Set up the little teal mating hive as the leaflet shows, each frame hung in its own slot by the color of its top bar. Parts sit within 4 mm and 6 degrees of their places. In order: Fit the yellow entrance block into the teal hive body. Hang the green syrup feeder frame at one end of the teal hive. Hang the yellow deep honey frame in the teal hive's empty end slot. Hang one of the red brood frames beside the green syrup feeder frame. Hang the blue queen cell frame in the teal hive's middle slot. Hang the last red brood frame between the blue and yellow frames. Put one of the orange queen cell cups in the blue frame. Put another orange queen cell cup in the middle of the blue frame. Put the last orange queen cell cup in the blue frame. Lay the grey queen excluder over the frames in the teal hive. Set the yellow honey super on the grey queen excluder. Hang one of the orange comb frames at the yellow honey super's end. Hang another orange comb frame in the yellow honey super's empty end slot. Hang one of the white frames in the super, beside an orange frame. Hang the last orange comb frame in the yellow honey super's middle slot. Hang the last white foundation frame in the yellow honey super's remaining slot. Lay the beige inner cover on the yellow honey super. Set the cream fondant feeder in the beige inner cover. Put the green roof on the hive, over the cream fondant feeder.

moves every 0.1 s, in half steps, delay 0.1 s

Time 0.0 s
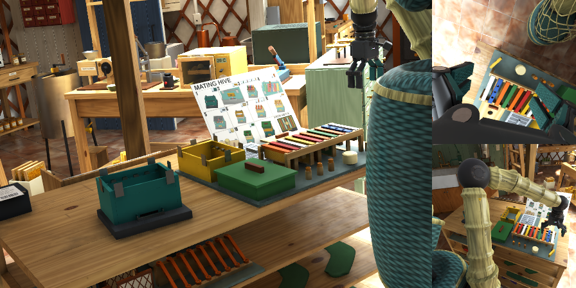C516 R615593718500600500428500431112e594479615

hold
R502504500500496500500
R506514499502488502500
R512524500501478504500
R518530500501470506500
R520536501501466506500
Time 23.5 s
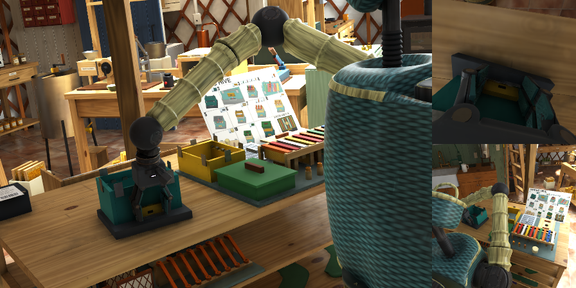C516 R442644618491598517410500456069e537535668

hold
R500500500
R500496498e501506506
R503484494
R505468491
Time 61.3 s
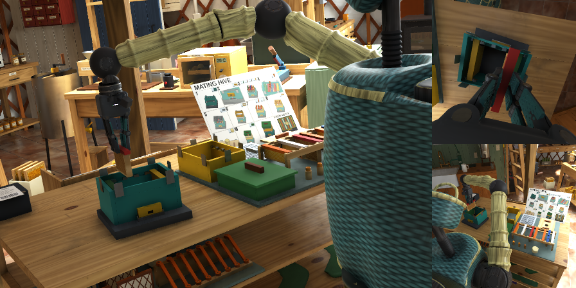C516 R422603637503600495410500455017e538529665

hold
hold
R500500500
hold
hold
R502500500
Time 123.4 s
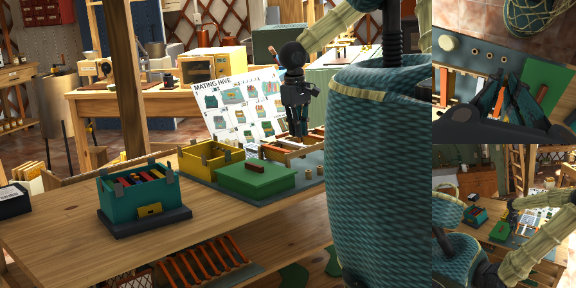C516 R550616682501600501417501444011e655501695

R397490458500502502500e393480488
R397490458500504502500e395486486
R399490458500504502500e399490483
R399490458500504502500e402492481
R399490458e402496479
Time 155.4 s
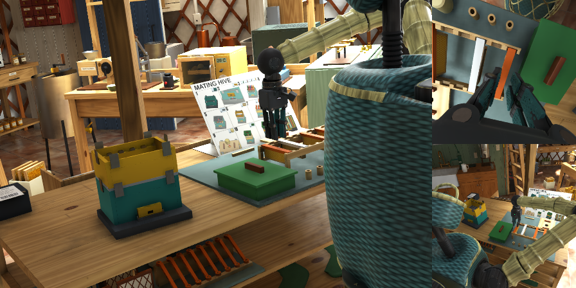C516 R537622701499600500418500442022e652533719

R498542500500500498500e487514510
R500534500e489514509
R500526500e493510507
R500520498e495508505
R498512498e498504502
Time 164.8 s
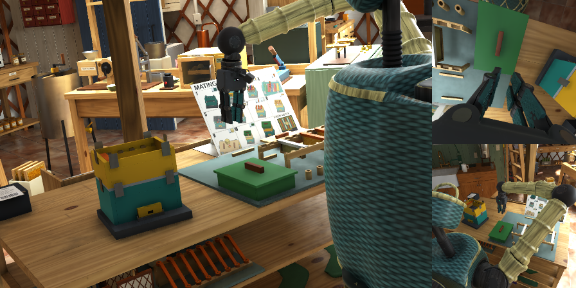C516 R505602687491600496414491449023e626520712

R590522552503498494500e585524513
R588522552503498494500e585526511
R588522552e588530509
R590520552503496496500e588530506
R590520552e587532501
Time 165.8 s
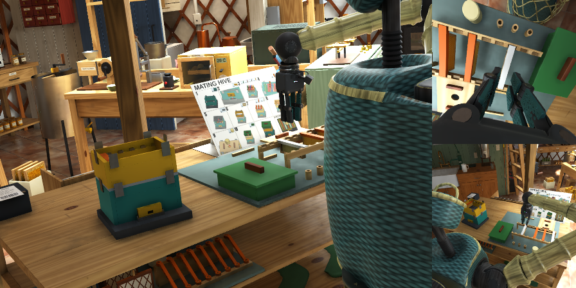C516 R554613716497600499417497444023e675537716

R571528542e562540490
R554530533503498496500e547534492
R536526521
R517522510
R506514503
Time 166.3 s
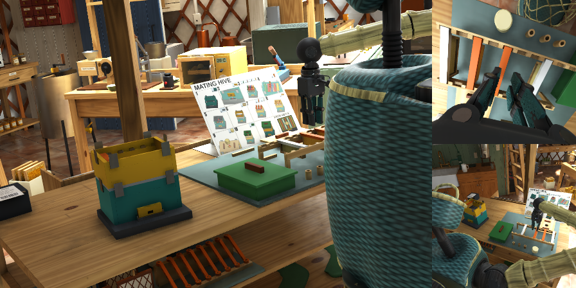C516 R571620726499600500418499442023e691548714

hold
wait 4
R498498500
hold
hold
R498500498
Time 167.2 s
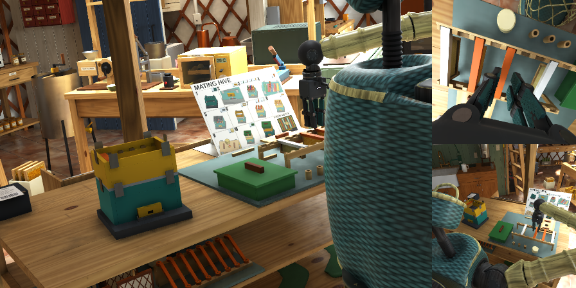C516 R572622727500600501418500442023e691548714

hold
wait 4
R500518500
R502536500
R502540500
R500534500
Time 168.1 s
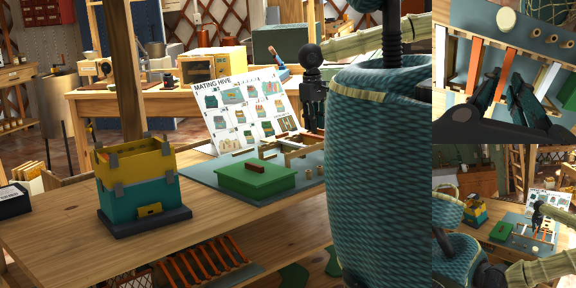C516 R572626727500600501418500442023e691549714

R498526500
R498518500500500500500e497510506
R500510498e499510504
hold
hold
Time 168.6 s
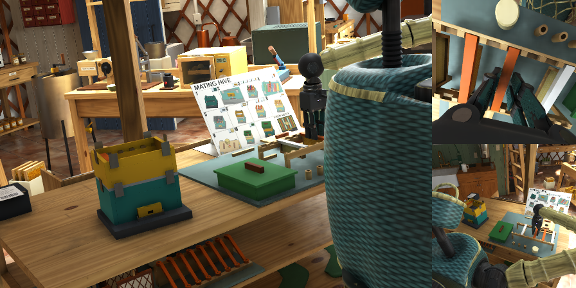C516 R572633727500600500418500442023e690551716

R498498500500500500486
hold
hold
hold
hold
hold
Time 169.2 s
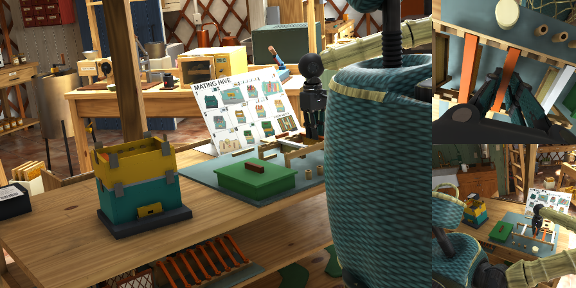C516 R572633727500600500418500442017e690551716

R500476498
R498448498
R491420495
R479410487500500498500e485462492
R452424469501502496500e453452502
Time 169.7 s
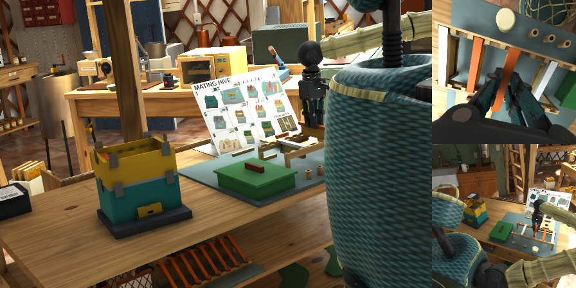C516 R571620726500600500418500442017e690548714

R425446454501502496500e422440508
R410464448501502496500e404438510
R409472444501504496500e398442507
R409474442501504496500e397446503
R409474444500504498500e398450497
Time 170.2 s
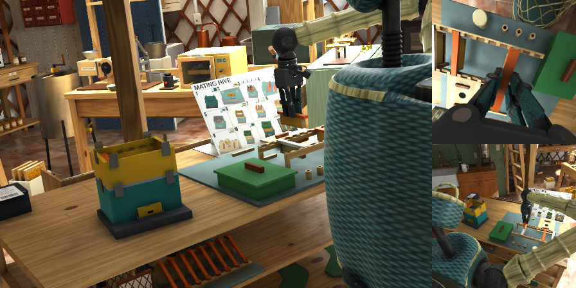C516 R550608713504600501417504445017e670532715

R406474445500504498500e398456495
R409476444501502496500e396458490
R409476444501502496500e395462486
R409476444500504498500e397466482
R409474444500504498500e398468479
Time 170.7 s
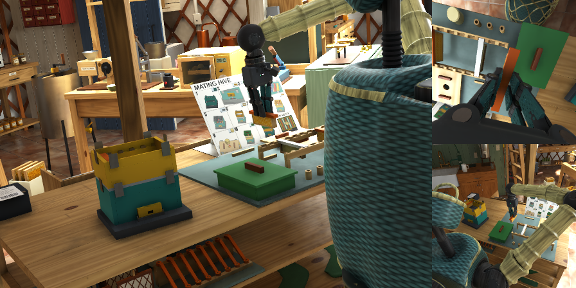C516 R525601698508600502415508447017e641520712

R408474446500504498500e399472473
R408474446501504496500e399476469
R411476444e399480467
R409476444502502498500e402482465
R409476444502504498500e402486461
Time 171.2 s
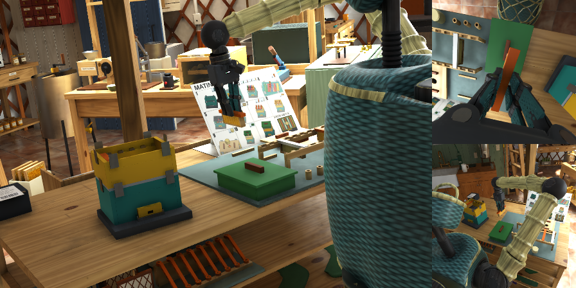C516 R500594682512599502414511450017e612512704

R409476444501504496500e403490457
R409474444501502496500e403494453
R408476446502502498500e406498449
R409478444502504498500e408502448
R409480444500504498500e406506445
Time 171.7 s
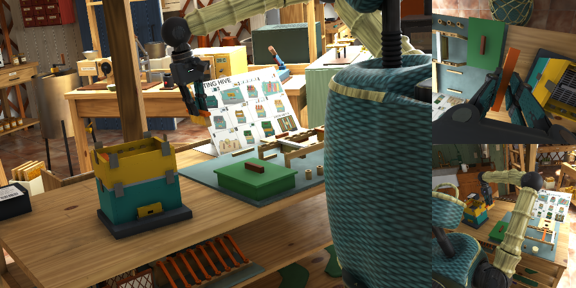C516 R475587667516599503413515453017e585510692

R409484444500502498500e407510443
R409490444503502496500e407518439
R410496446e409522438
R424510452502502498500e424526450
R440524464
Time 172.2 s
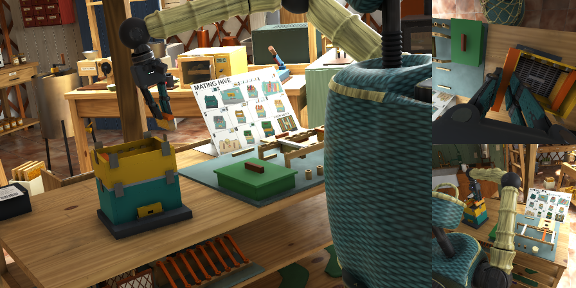C516 R451584652519598503413519455017e559514676

R466532479
R487530492
R498516500
hold
hold
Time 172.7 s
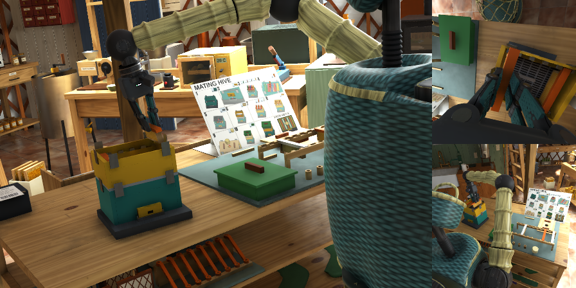C516 R444591648519598504412519456017e550518670

hold
hold
hold
R502500500
R502500500
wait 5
R498508500
R496518499
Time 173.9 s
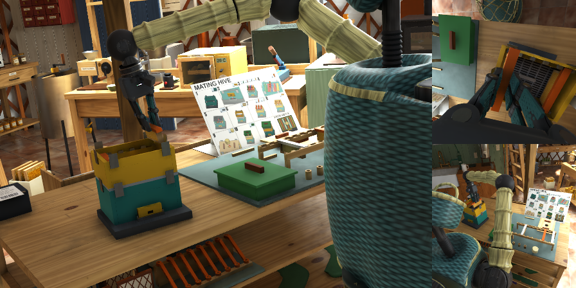C516 R444591648519598504412519456017e550518670

R498528500
R500532498e497516510
R502532498
R502532500
R500528502
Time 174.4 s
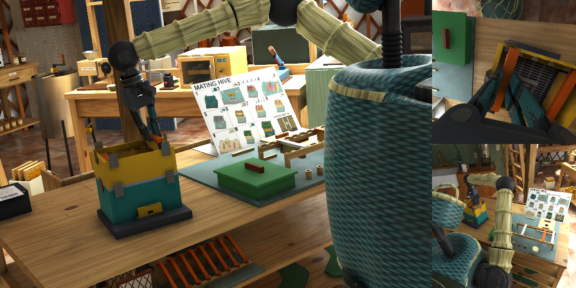C516 R444599648519598504412519456017e549521672

R500522502
R502514502502500502500
R504510501504500503500
R506508501506500503500
R508510501506500503500
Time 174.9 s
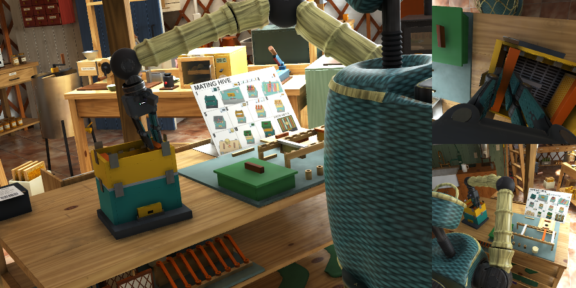C516 R445604648518598505412519456017e549522672

R506512501
R504514501502502500500
hold
R500504500500500500500
Re501506506
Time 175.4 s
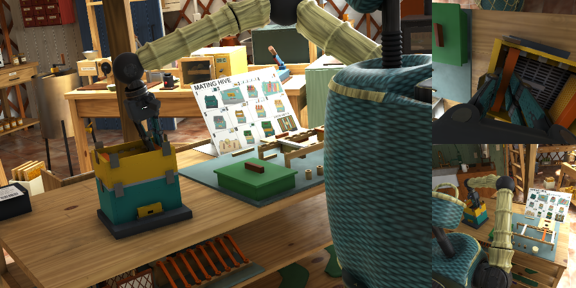C516 R445607648517598508412519457017e549521672

hold
hold
R502500500500500500510
hold
R500498500
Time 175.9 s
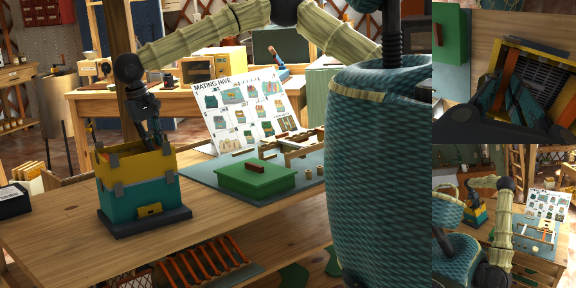C516 R445607648517598508412518456023e549522673

R500482500
R498464500
R504444503500500500493e511480495
R517440508e526474505
R547452526500500502500e553466525
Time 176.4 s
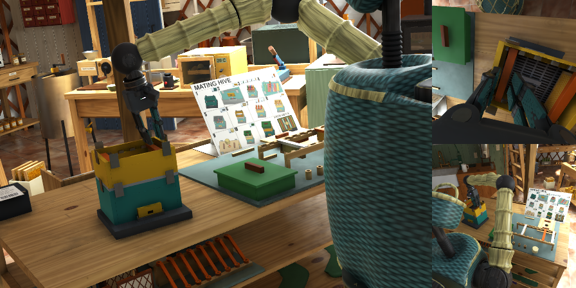C516 R445598649517598508412518456022e551519671

R577472542500498502500e579466547
R592488554497496504500e591472560
R592502554e593480561
R590512554498496502500e591488558
R590516552498496502503e591492556
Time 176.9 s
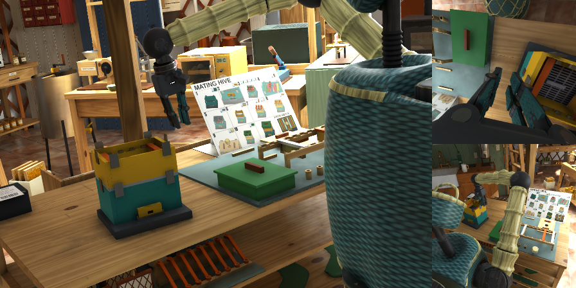C516 R467594661513599507412515454020e571511684

R592518552497496504500e594496555
R592522554497496504500e594502553
R590524552496496501500e592508548
R588526552496496501500e593510546
R588526552498496502500e593514543
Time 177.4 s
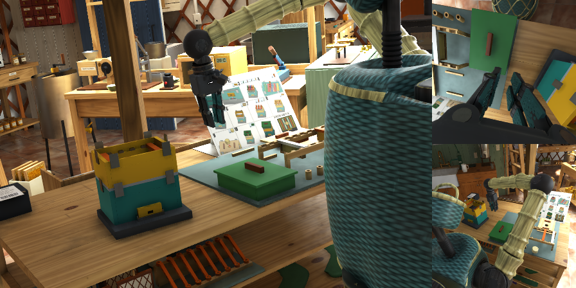C516 R491600676509599505414511450023e597511698

R588524552497498504500e596516539
R590526552497498504500e598520537
R590526552497496504500e601524533
R588526550498496502500e599528529
R588526552498496502500e600532525
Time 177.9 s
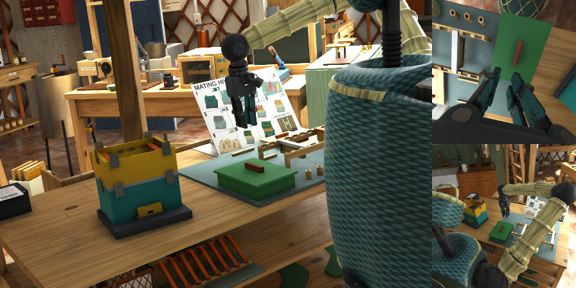C516 R516607691505600503415506447023e624516709

R588524552497496504500e602534521
R588526552497496504500e603538518
R586526550500496502500e601540513
R585530547498496502500e595544511
R571530542498496502500e582540507
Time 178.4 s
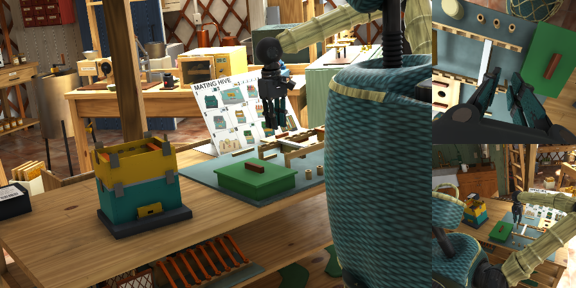C516 R540614705501600501417502444023e653526715

R556532534500498502500e562536504
R534530521
R517526510
R506514503
hold
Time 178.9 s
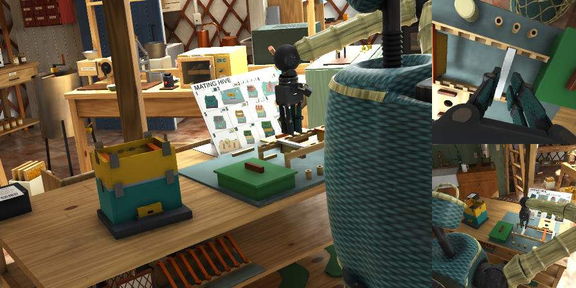C516 R551622712500600500418500443023e668535717

hold
hold
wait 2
R498498498
R496500497
hold
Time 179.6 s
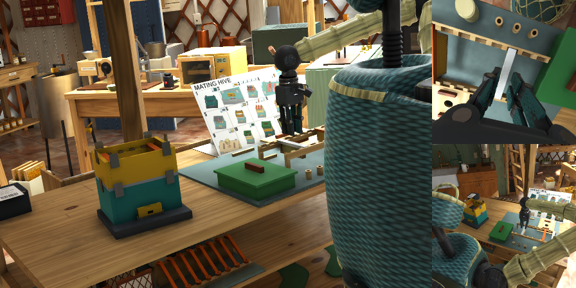C516 R551622712500600500418500443023e668535717

hold
hold
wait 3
R500518498500498500500
R500536498
R500540500e494518511
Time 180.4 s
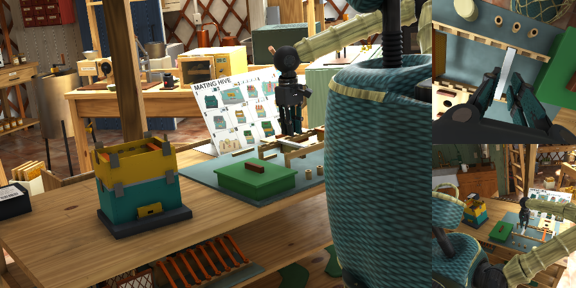C516 R551624712500600500418500442023e667535717

R500532500
R500526498
R501520496
R498510498
hold
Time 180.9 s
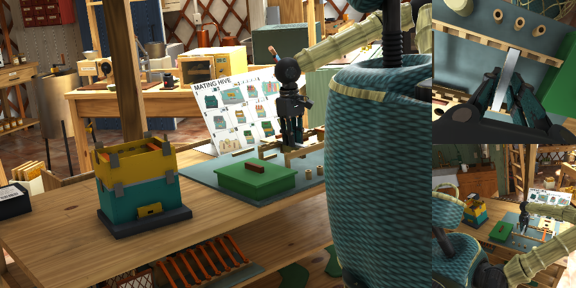C516 R551633712500600500418500442023e665538719

R500500500
R500500500500500500486
hold
hold
hold
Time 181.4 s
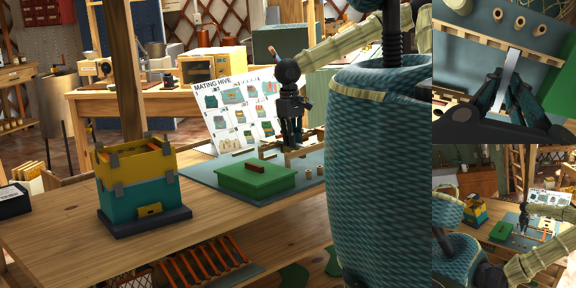C516 R551633712500600500418500442017e665538719

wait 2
R500476498
R498448498e511486489
R493422495e508476485
R481410489e496466483
R453420474e461456487
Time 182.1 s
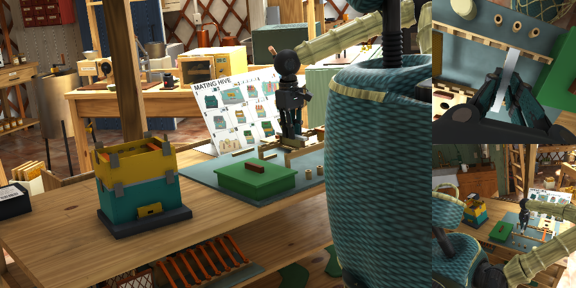C516 R550623711500600500418500442017e667535717

R427442458498502500500e429452491
R412458450498504498500e410454492
R410466448498504500500e404460491
R410470448e407466490
R410470448500504502500e407468486
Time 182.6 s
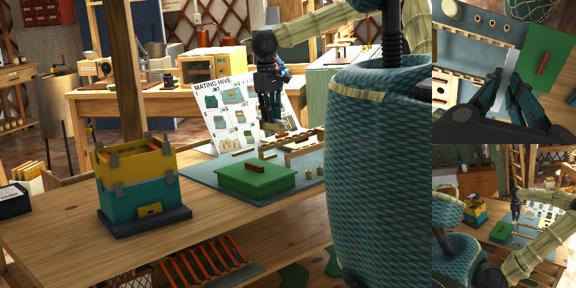C516 R532607700501600499417501444017e648523714

R408470448500504500500e406472482
R408468448498504500500e406474480
R408470450e408476476
R410470450498502502500e411480474
R410470448498504502500e413484470
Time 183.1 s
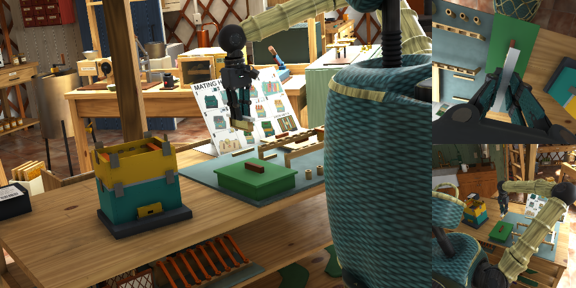C516 R507599686502600499416501446017e622515708

R408468448500504502500e411486468
R410470448500504500500e412488464
R410470448e412490462
R410472450500504502500e414494461
R408474448500504502500e413498458
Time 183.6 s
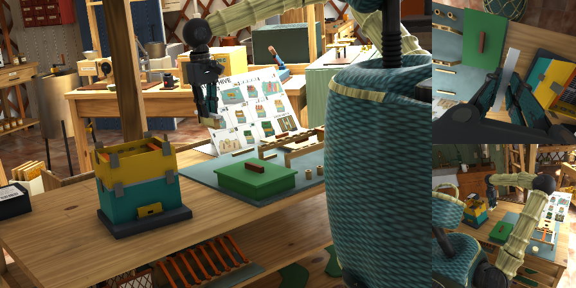C516 R482591672502600497414501449017e597511699

R408478448e411502454
R406482447498502500500e411506452
R406486445498504500500e412510450
R406490445500504502500e412514446
R406496445500504502500e415520444
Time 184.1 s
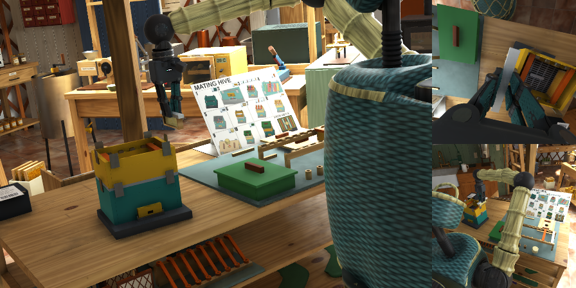C516 R457585657503600496412500452017e572512686

R406498447e413526442
R406502447500504502500e413530438
R410506448e418534437
R421516455500502502500e426536446
R438524466500502502500e441534458
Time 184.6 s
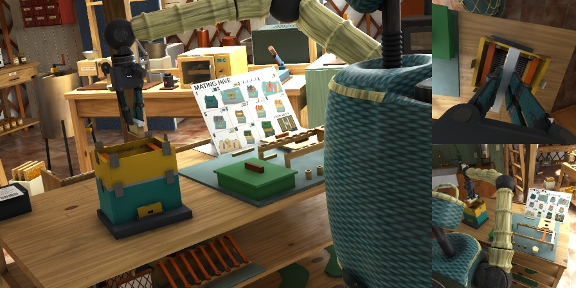C516 R432585642503600495411500455017e548520669

R462528479e465526477
R483526492
R496514499
R502506500500500500500
hold
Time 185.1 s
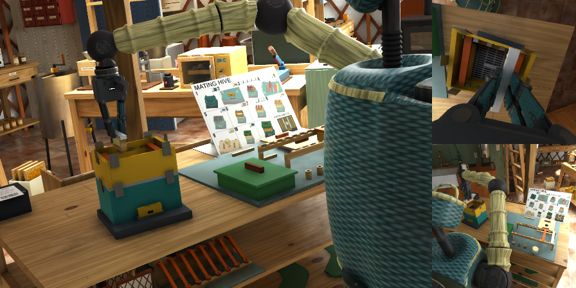C516 R422591637502600495410499456017e539526663

R500500500
hold
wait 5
R502500500
hold
hold
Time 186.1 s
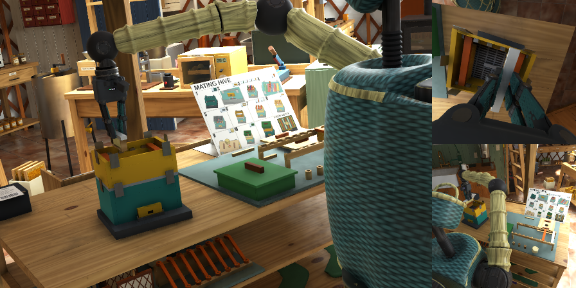C516 R422591637502600495410500456017e539526663

hold
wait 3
R504508501
R504518501
R504526501
R502530500
